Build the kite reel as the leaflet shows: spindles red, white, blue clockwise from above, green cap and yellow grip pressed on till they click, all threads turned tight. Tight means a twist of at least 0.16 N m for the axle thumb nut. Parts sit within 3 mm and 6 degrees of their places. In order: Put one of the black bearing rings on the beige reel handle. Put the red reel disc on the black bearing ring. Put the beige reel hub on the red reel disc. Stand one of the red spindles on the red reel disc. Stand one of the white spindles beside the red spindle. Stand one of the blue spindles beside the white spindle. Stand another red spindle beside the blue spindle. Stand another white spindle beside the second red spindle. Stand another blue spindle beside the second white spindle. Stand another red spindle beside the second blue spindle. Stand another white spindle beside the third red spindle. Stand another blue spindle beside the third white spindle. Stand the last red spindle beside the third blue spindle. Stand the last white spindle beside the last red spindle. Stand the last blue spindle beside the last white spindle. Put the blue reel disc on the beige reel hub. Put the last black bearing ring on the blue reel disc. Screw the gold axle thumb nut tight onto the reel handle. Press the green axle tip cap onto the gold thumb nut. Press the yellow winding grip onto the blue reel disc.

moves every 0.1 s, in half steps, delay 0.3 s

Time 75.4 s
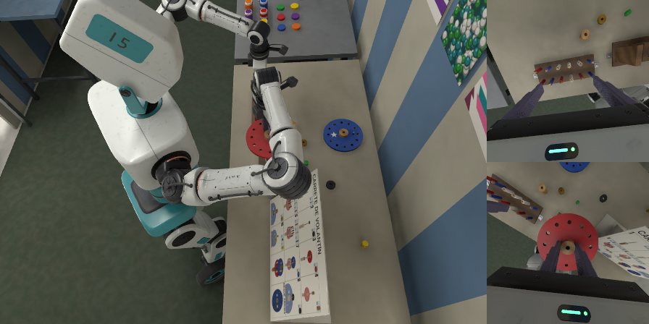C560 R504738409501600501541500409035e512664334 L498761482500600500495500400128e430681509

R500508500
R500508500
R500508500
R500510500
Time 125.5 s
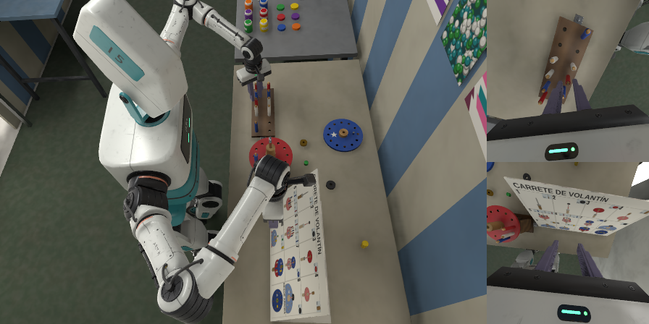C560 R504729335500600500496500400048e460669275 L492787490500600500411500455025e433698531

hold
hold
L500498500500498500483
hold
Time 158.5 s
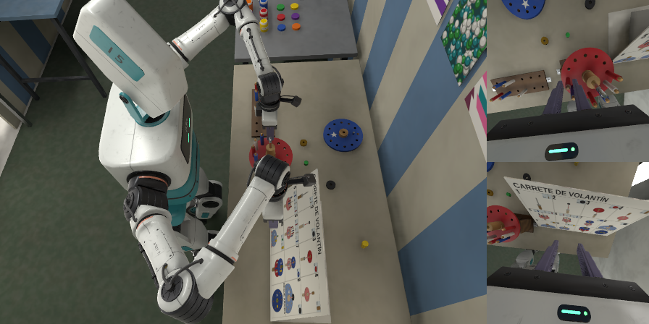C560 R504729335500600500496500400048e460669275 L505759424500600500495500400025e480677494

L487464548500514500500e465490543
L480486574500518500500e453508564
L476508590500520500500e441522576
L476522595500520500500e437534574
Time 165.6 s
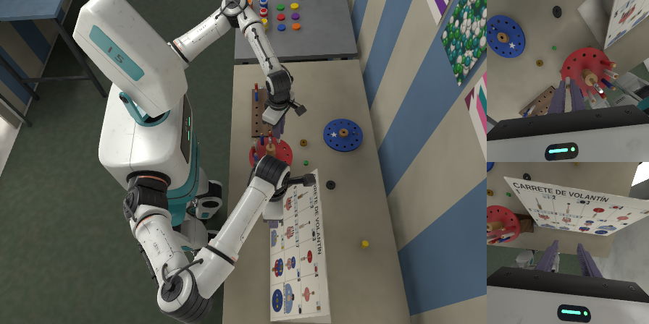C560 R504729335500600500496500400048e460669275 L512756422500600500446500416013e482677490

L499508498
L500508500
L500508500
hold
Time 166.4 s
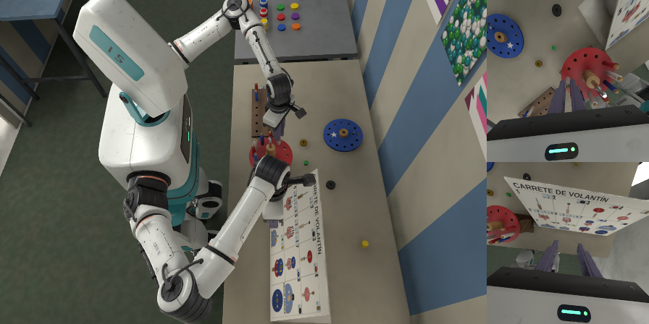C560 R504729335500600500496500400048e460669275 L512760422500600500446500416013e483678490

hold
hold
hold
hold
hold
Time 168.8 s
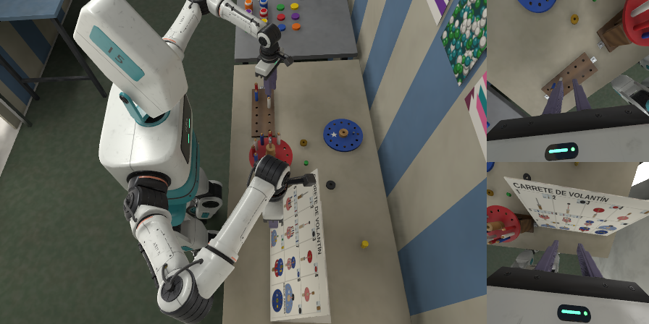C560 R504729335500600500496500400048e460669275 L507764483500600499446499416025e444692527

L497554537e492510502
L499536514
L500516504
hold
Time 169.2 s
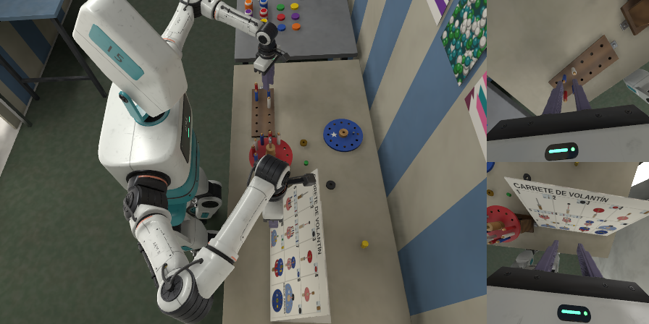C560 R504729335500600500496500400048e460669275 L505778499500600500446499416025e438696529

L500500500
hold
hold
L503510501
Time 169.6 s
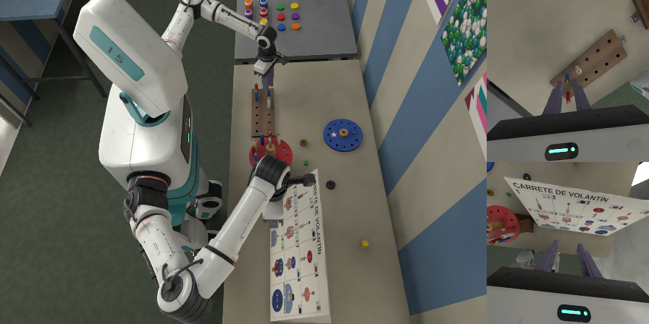C560 R504729335500600500496500400048e460669275 L505782500500600500446500416025e438696529

L504522500
L503532501
L500538500
L500532500
L500518500
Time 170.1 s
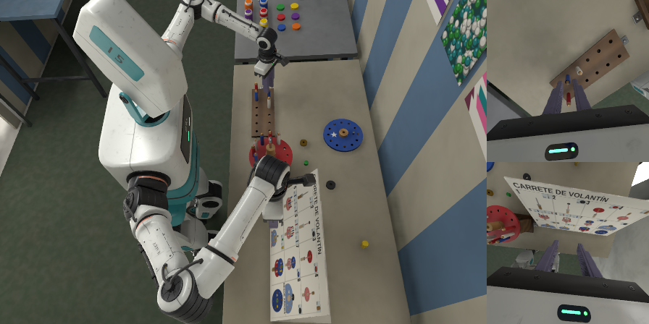C560 R504729335500600500496500400048e460669275 L506785500500600500446500416025e440697529

L500508500
L500502500
hold
L500498500500500500483
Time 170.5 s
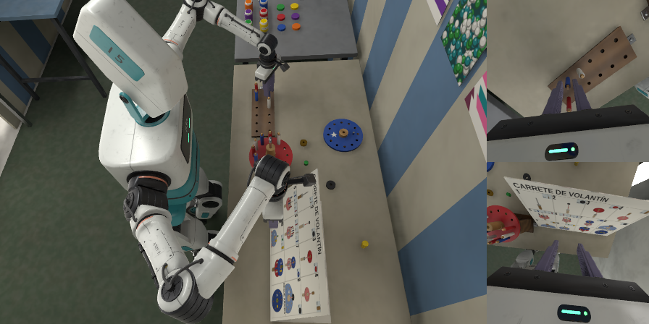C560 R504729335500600500496500400048e460669275 L506790500500600500446500416025e441698529

hold
L500500500
hold
hold
hold
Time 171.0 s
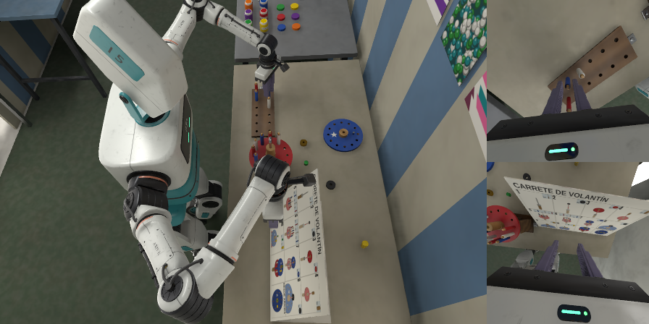C560 R504729335500600500496500400048e460669275 L506790500500600500446500416015e441698529

L500500500500500500495
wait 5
L500488500
L501470497500502500500
L501444490500506500500
L504424479500510500500
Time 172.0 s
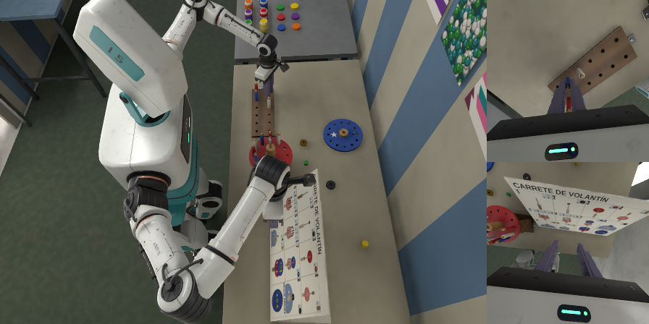C560 R504729335500600500496500400048e460669275 L506790500500600500446500416013e440698529

L507414463501512502500
L509414445501514502500e526468489
L510420433499516503500e537464484
L509428424498516501500e543464478
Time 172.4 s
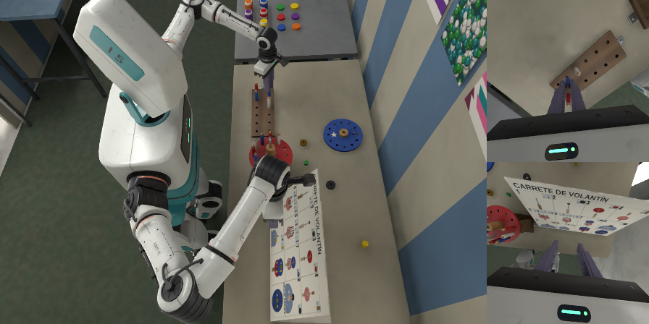C560 R504729335500600500496500400048e460669275 L506777497501600500441500419013e440695529

L512436417498514501500
L513438414500514500500
L513442410500516500500
L513448407498516501500
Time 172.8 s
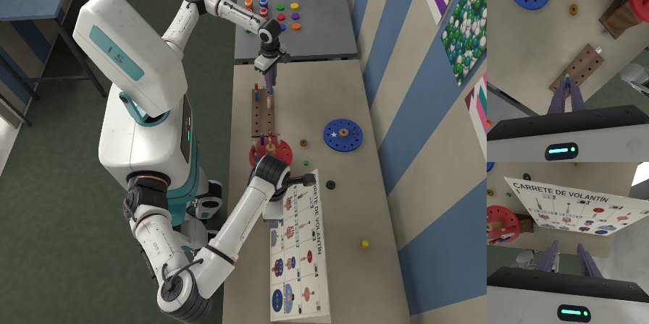C560 R504729335500600500496500400048e460669275 L508760481500600500432500426013e449687524

L515452406498514501500e558460450
L516456403500514500500e555458445
L515460402499516498500e554464439
L515464402497516499500e552470435
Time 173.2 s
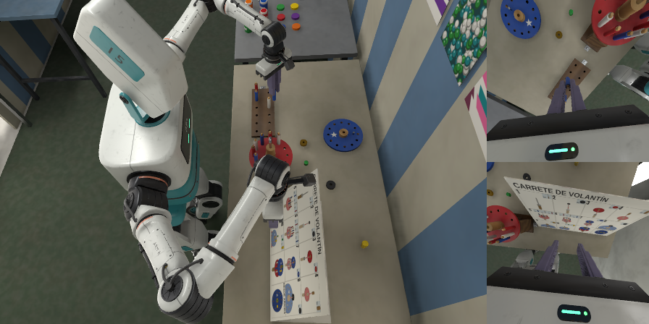C560 R504729335500600500496500400048e460669275 L511747461500600500424500435013e461679515

L516468401498514501500e550472429
L517474398500514500500
L516488401499514498500
L513504407497514499500
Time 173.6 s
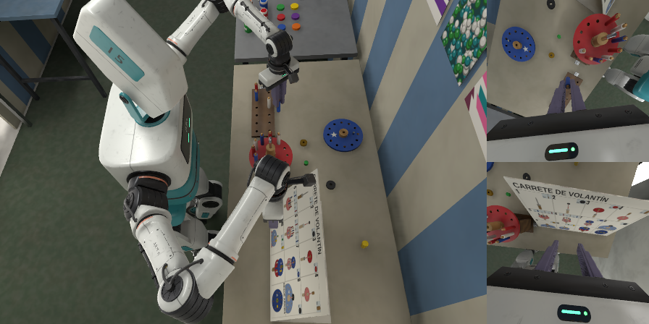C560 R504729335500600500496500400048e460669275 L514739440500600500417500444013e473671499

L510528435497510499500
L505548466499506498500e519514474
L502568487499504498500e513522494
L501576497e513532502
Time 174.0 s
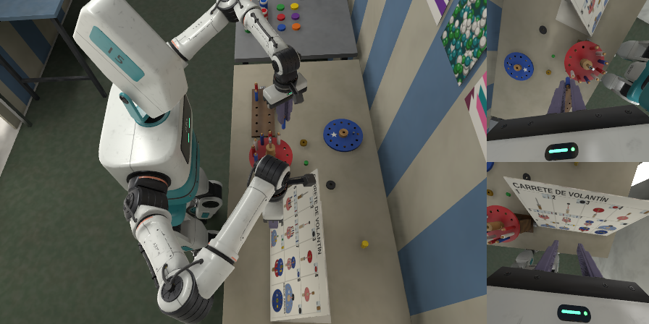C560 R504729335500600500496500400048e460669275 L517738419499600500412499453013e482671484

L501564502e509528504
L501540502e506516501
L500516500
hold
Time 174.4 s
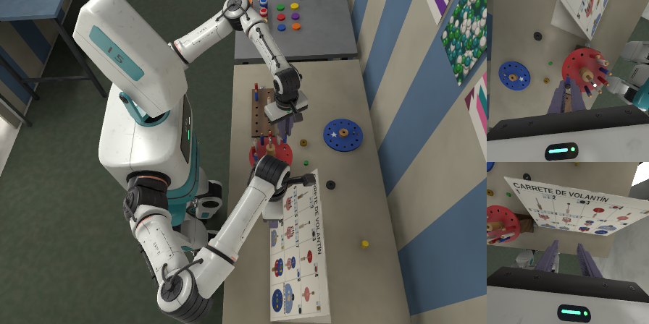C560 R504729335500600500496500400048e460669275 L517752416500600500411500455013e485676483

L500500500
hold
hold
L500502500
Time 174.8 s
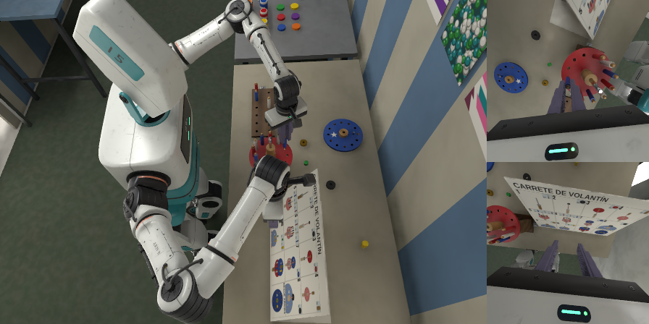C560 R504729335500600500496500400048e460669275 L517756416500600500411500455013e485677483

L500504500
L500508500
L500508500
L500508500
L500510500
L500510500
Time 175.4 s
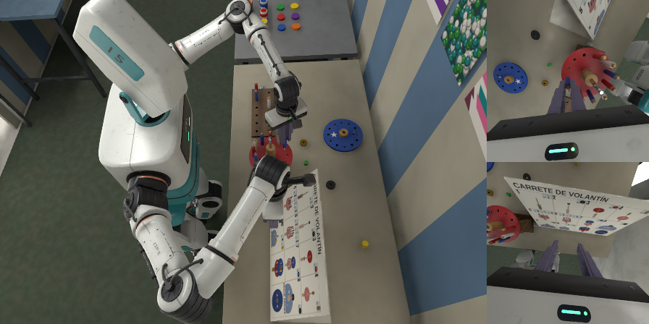C560 R504729335500600500496500400048e460669275 L517757416500600500411500455013e485678483

L500510500
hold
L500504500
hold
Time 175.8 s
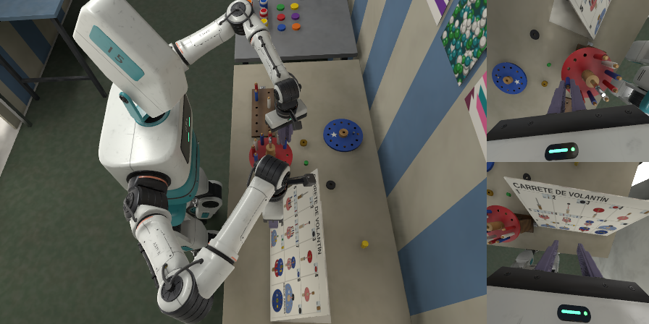C560 R504729335500600500496500400048e460669275 L517759416500600500411500455013e486679483

hold
hold
L500500500500500500512
hold
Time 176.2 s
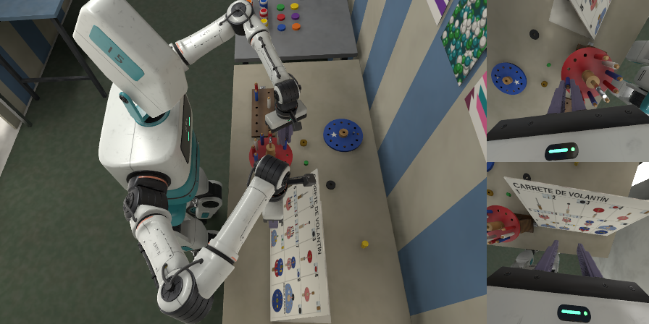C560 R504729335500600500496500400048e460669275 L517760416500600500411500455013e486679483

hold
hold
hold
hold
L500486500
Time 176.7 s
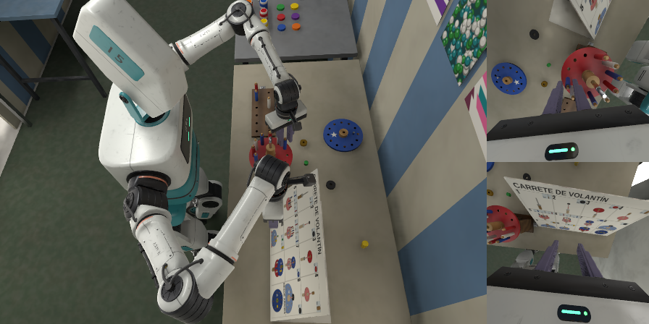C560 R504729335500600500496500400048e460669275 L517760416500600500411500455025e486679483

L500470500
L498450508
L494438520
L485448549e469474541
L477468577e455484565
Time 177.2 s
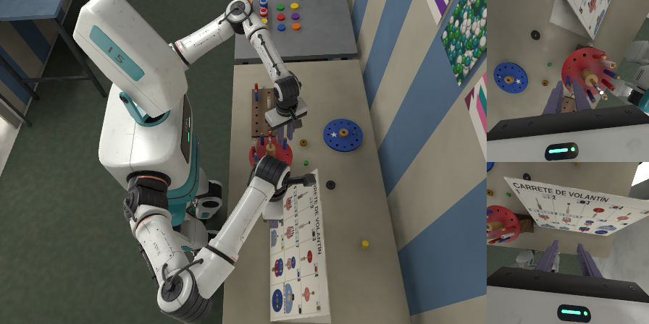C560 R504729335500600500496500400048e460669275 L517753417500600500411500455025e485677484

L473490594e449502578
L472506599e446514580
L470520601e442522578
L471526598501500502500e439528573
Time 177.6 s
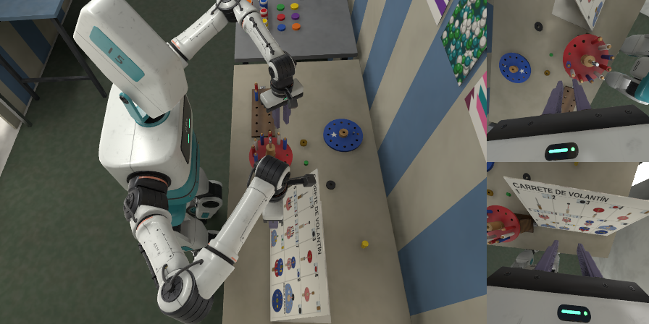C560 R504729335500600500496500400048e460669275 L514746429501600500411500455025e479673493

L471532598e436534568
L473534597e433536563
L472538595e430536555
L473540594e427538550
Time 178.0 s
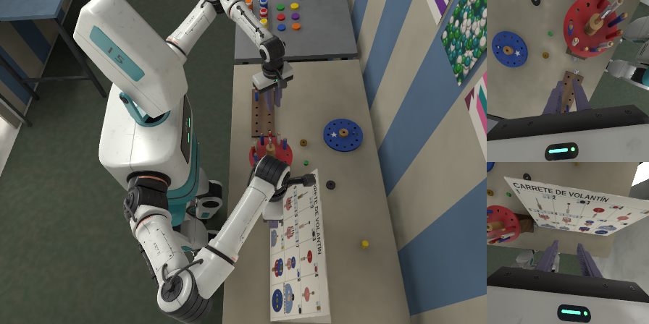C560 R504729335500600500496500400048e460669275 L507751454500600499411500455025e462680514

L473542594e426540543
L472544592e428540535
L474546591e428536528
L474546591
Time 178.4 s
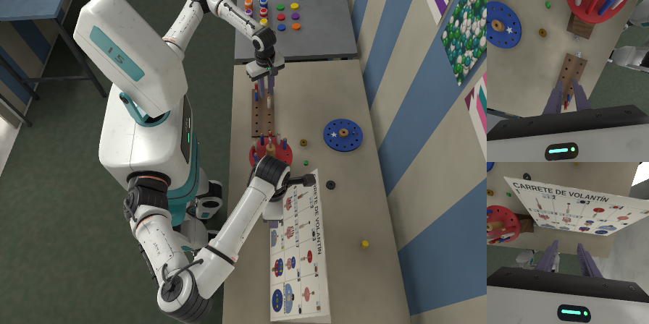C560 R504729335500600500496500400048e460669275 L501760475500600499411500455025e446689526

L474548591
L473550590
L477550580
L481546568
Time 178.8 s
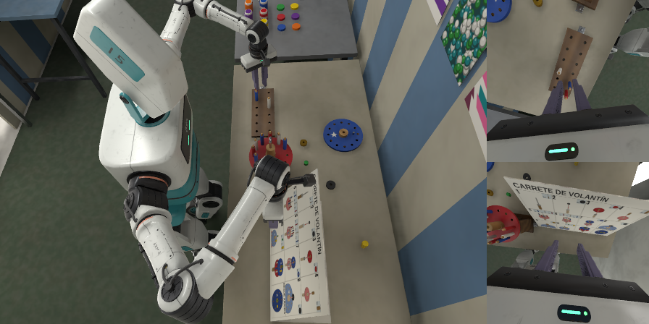C560 R504729335500600500496500400048e460669275 L496770495500600499411500455025e430697531

L488536545
L495526522
L498514508
hold
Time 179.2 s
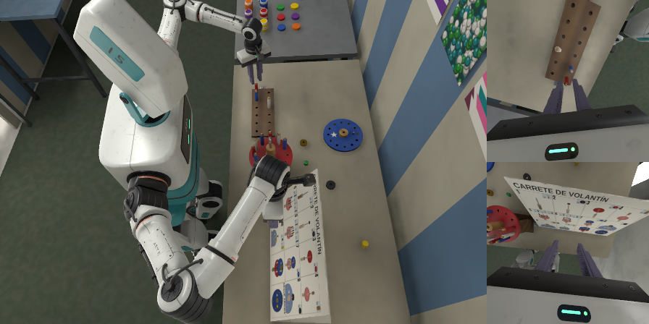C560 R504729336500600500496500400048e460669275 L492780509500600499411500455025e421701532

hold
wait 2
L503508501
L506520501
L504534502
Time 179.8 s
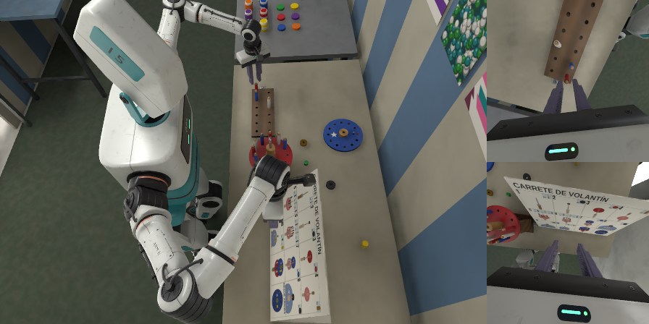C560 R504729335500600500496500400048e460669275 L491782510500600500411500455025e421702532

L501538502
L500530500
L500518500
L500508500
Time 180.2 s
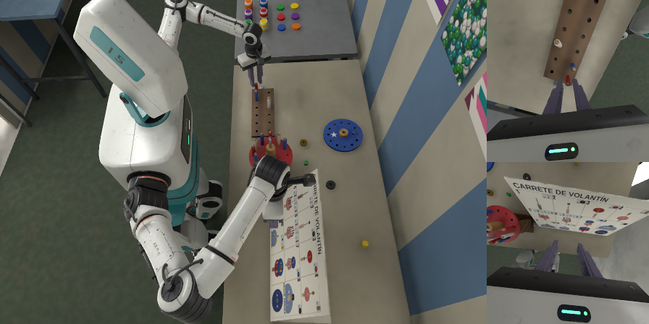C560 R504729335500600500496500400048e460669275 L492788511500600500411500455025e423702532

hold
hold
L500500500500500500483
hold
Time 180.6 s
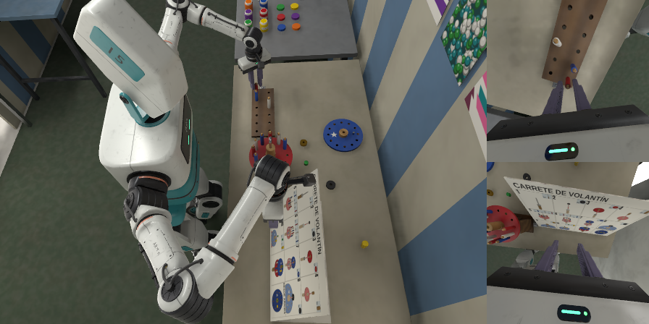C560 R504729335500600500496500400048e460669275 L492791511500600500411500455025e423702532

hold
hold
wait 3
L500500500500500500495
hold
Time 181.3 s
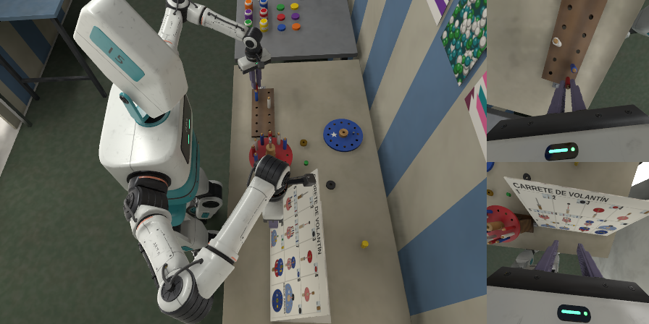C560 R504729335500600500496500400048e460669275 L492791511500600500411500455013e423702532

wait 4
L500486500
L501470497
L503446489500504500500
L506428480500508500500
L510418463500510500500
L515418444499512503500
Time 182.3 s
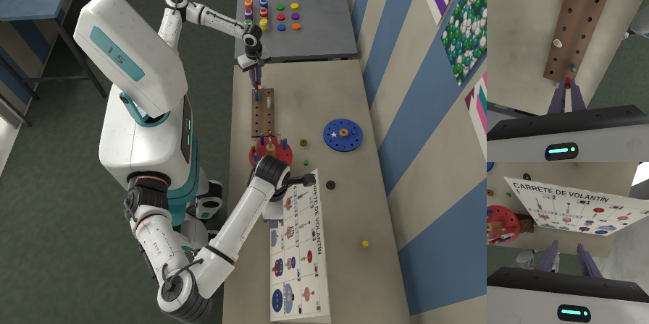C560 R504729336500600500496500400048e460669275 L492784510500600500410500456013e422701532

L519422432499512503500e547468492
L522428425500512500500e553462491
L523434423500512500500e555458487
L522440418498512501500e566462481
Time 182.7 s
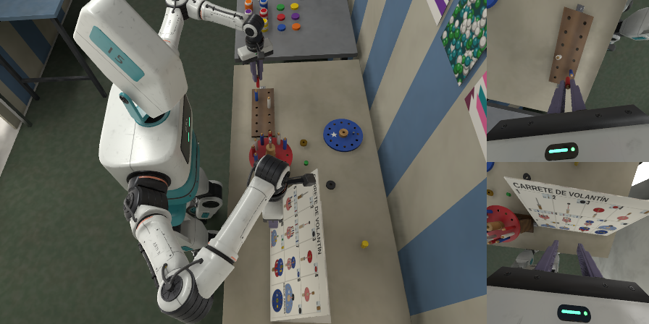C560 R504729335500600500496500400048e460669275 L495766499500600500407500464013e428697532

L523442415498512501500e567460475
L524448413498512501500e568456470
L525450412500512500500e567454464
L527452410499512498500e567456456
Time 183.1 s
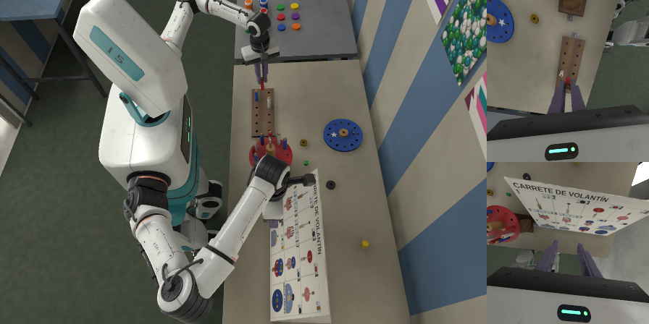C560 R504729336500600500496500400048e460669275 L500752481500600500404500472013e442688527

L526456409497512499500e564458451
L526458409497512499500
L527460406500512500500
L527464403500512500500
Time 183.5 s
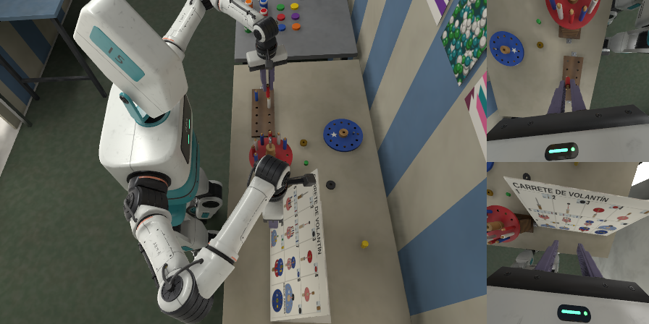C560 R504729335500600500496500400048e460669275 L505742461500600501402500481013e457678518

L527470403497512499500e558468427
L527476403497512499500e551472426
L528482401499512498500e549478420
L530490399499512498500e547486417
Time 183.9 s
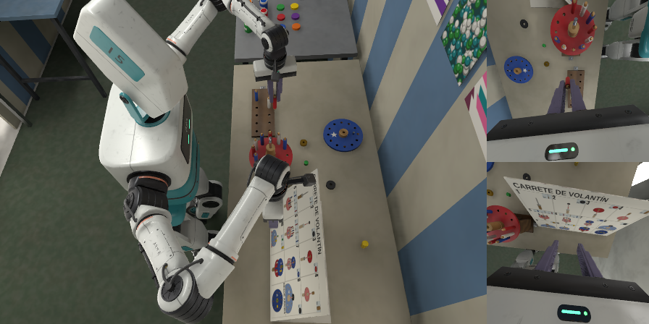C560 R504729335500600500496500400048e460669275 L511734440499600501400499490013e470671502

L527506403499510498500e542496420
L525524412499510498500e538508425
L518550437499510498500e531522448
L510572463497508499500e523532476
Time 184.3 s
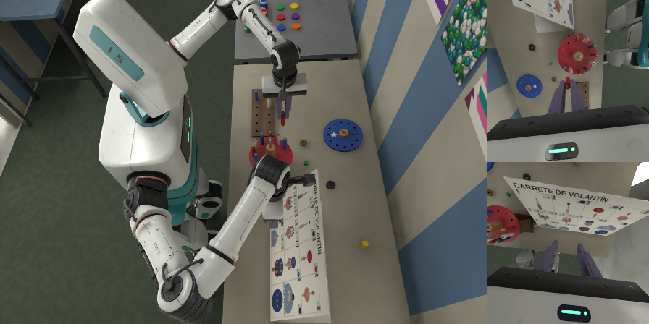C560 R504729335500600500496500400048e460669275 L517732418499600501400499499013e481667484

L506584487e517536494
L502582499499502498500
L500562500
L500538500500500500500
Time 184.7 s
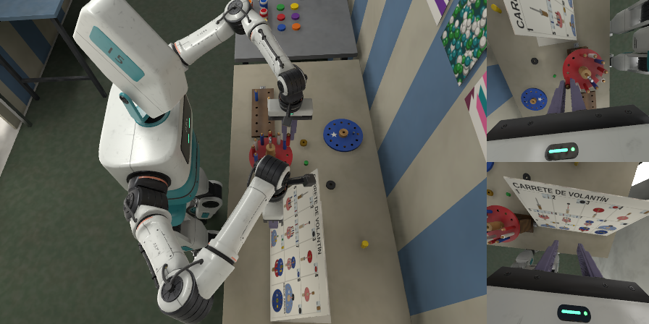C560 R504729335500600500496500400048e460669275 L520746409499600500400499505013e487673476

L499518503
hold
L500500500
hold
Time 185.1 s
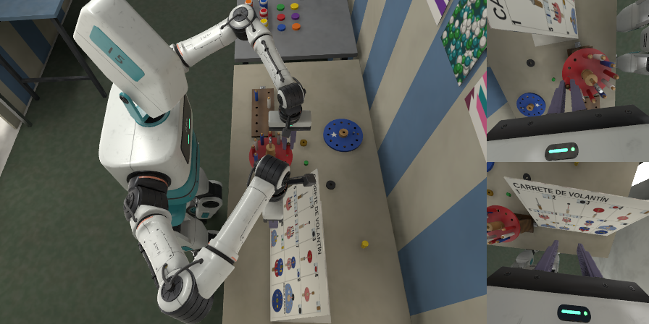C560 R504729335500600500496500400048e460669275 L519756409500600500400500505013e488678476

hold
hold
L498502501
L498504501
L498508501
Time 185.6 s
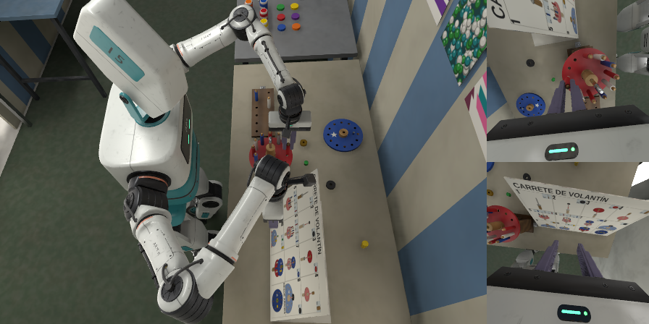C560 R504729335500600500496500400048e460669275 L520756409500600500400500505013e488678476

L500510500
L500510500
L500508500
L500508500
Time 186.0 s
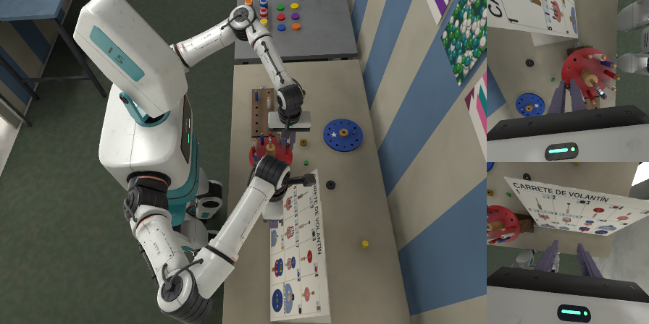C560 R504729335500600500496500400048e460669275 L519757409500600500400500505013e488679476

L500510500
L500508500
hold
hold
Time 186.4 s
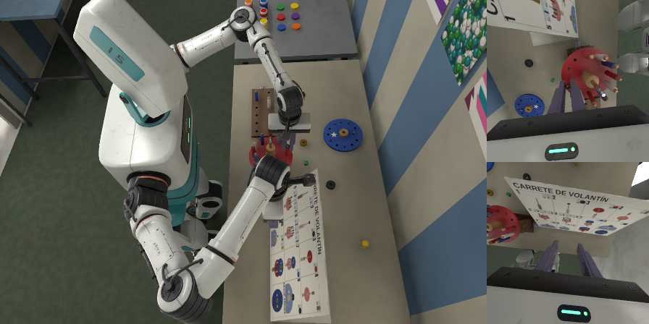C560 R504729335500600500496500400048e460669275 L519759409500600500400500505013e489680476

L500500500500500500512
hold
hold
hold
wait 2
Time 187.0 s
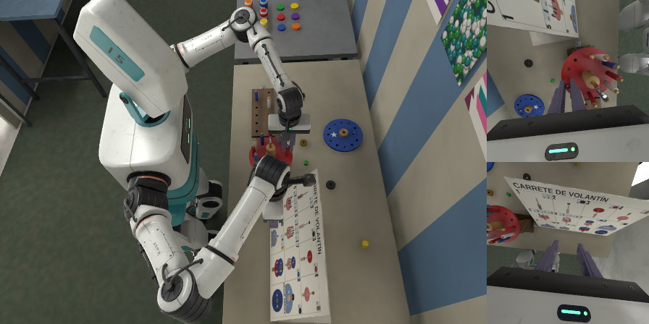C560 R504729335500600500496500400048e460669275 L519760409500600500400500505015e489680476

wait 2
L500488500
L499472503
L498450508e488470507
L497438518
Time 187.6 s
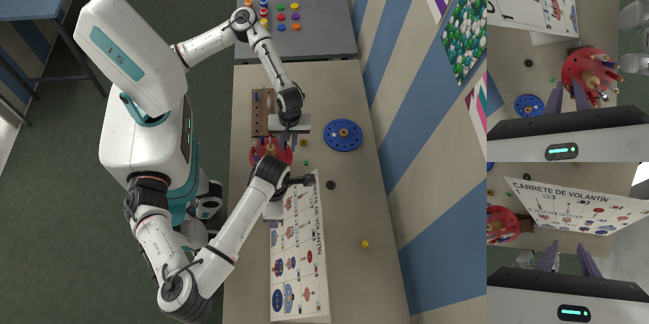C560 R504729335500600500496500400048e460669275 L519759409500600500400500505025e489680476

L491446543
L486468569
L483492590
L481512599e457510583
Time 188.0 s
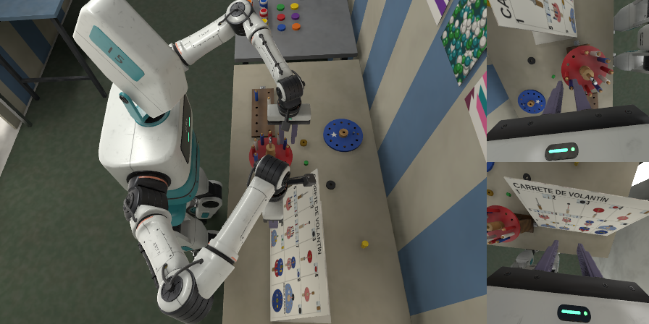C560 R504729335500600500496500400048e460669275 L518747414500600500400500505025e485674481

L481526599e454514578
L482532596e452520574
L482538596e450530571
L482544593e447530566
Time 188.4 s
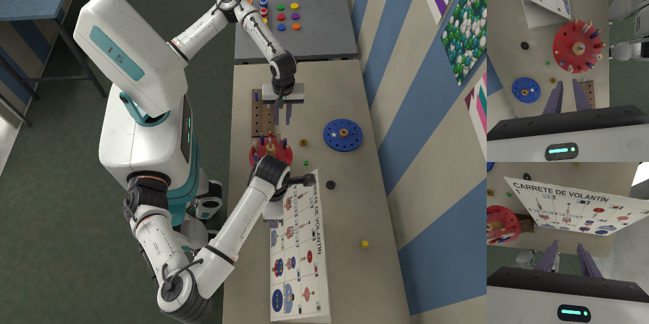C560 R504729335500600500496500400048e460669275 L515749434500600500400500505025e476676499

L484546592e447528556
L483546590
L482550589
L482552589
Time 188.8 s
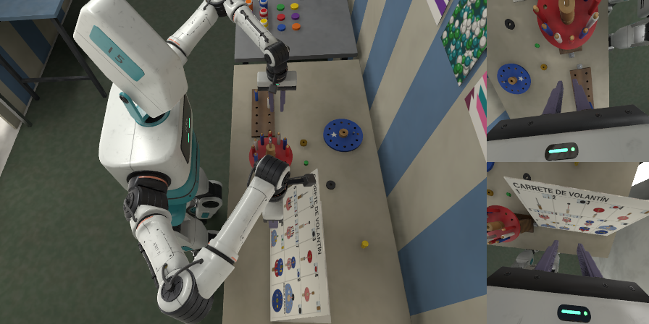C560 R504729335500600500496500400048e460669275 L511758455500600500400500505025e464682514

L484554588
L484556585
L486554577
L488552564
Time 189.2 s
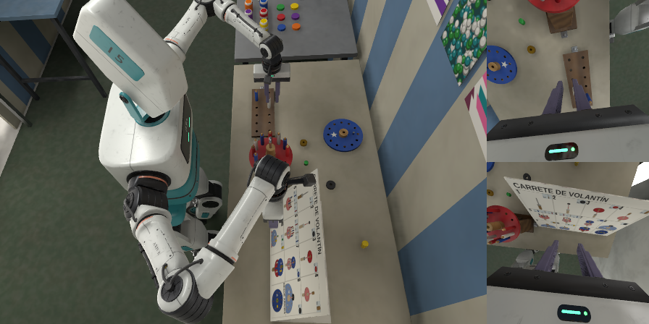C560 R504729335500600500496500400048e460669275 L507769474500600500400500505025e452691524

L493540542
L498526523
L498514508
hold
